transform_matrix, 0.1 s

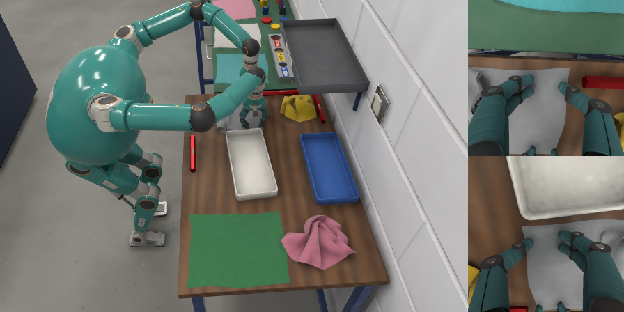R 596 -96 17, 0 0 -100, -100 -1 0, 38, tips 0 -28 145, 12 27 146, -12 26 146. L 594 100 17, 0 0 -100, 100 0 0, 37, tips 0 28 145, 12 -27 147, -12 -27 147. Base. Camera 460 -1210 1045, 3 68 -74, 100 -6 -1
right matrix: 0.010 -1.000 0.000 0.596 -1.000 -0.010 -0.003 -0.096 0.003 0.000 -1.000 0.017; gripper: 0.038; thumb: 0.000 -0.028 0.145; index: 0.012 0.027 0.146; middle: -0.012 0.026 0.146
left matrix: 0.004 1.000 -0.004 0.594 1.000 -0.004 0.005 0.100 0.005 -0.004 -1.000 0.017; gripper: 0.037; thumb: 0.000 0.028 0.145; index: 0.012 -0.027 0.147; middle: -0.012 -0.027 0.147
base: 0.000 0.000 0.000

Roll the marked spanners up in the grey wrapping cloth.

right matrix: 0.010 -1.000 -0.001 0.594 -1.000 -0.010 -0.004 -0.096 0.004 0.001 -1.000 0.015; gripper: 0.023; thumb: 0.000 -0.018 0.143; index: 0.012 0.019 0.145; middle: -0.012 0.019 0.145
left matrix: 0.004 1.000 -0.002 0.592 1.000 -0.004 0.005 0.100 0.005 -0.002 -1.000 0.015; gripper: 0.022; thumb: 0.000 0.018 0.143; index: 0.012 -0.019 0.144; middle: -0.012 -0.019 0.144
